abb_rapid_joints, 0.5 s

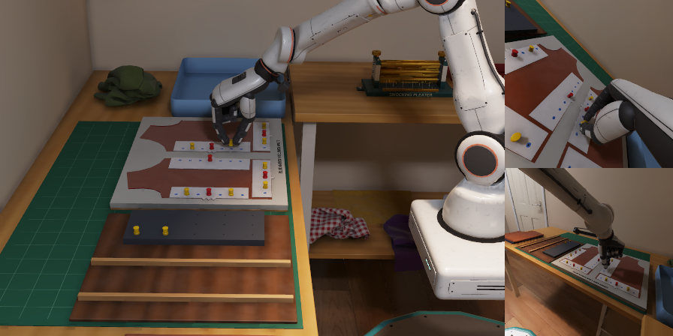R joints 36 18 106 34 30 -79, 617 -309 52, 4 -13 -99, 100 1 4, 0, tips 22 52 176, 23 79 178, 9 64 89, -14 61 79, -31 59 72. Torso joints 347. Base. Camera 562 1293 785, 0 -89 -46, -100 0 1
MoveAbsJ [35.8,17.6,105.6,34.1,30.1,-79.3], vmax, fine, tool0;
g_MoveTo 0.0;
Set_thumb [22.2,52.5,176.2];
Set_index [22.8,79.3,177.9];
Set_middle [9.5,64.1,88.8];
Set_ring [-14.1,61.3,79.2];
Set_little [-31.2,59.4,71.8];
Set_torso [346.6];
Set_base [0.0,0.0,0.0];

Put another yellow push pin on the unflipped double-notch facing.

MoveAbsJ [35.8,18.0,105.8,35.2,29.5,-80.1], vmax, fine, tool0;
Set_thumb [22.8,71.3,169.5];
Set_index [26.0,59.8,170.2];
Set_middle [9.4,63.6,88.8];
Set_ring [-14.6,61.0,79.2];
Set_little [-30.5,59.0,72.3];
Set_base [0.2,0.0,0.0];
